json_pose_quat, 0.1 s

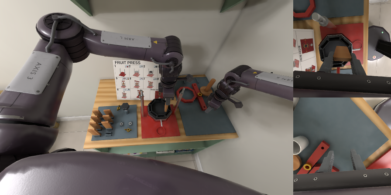R 538 -301 129, 0 0 -100, -87 49 0, 40. L 472 -33 250, 1 -13 -99, -100 -10 0, 39. Base. Head 11 54. Camera 128 12 730, 57 11 -82, 19 -98 0
{"right": {"position": [0.538, -0.301, 0.129], "rotation": [0.002, -0.504, 0.864, 0.000], "gripper": 0.040}, "left": {"position": [0.472, -0.033, 0.250], "rotation": [0.044, 0.740, -0.669, 0.047], "gripper": 0.039}, "base": [0.000, 0.000, 0.000], "head": [0.196, 0.950]}

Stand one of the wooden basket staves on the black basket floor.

{"right": {"position": [0.538, -0.300, 0.129]}, "left": {"position": [0.501, -0.053, 0.244], "rotation": [0.044, 0.782, -0.620, 0.053], "gripper": 0.029}}
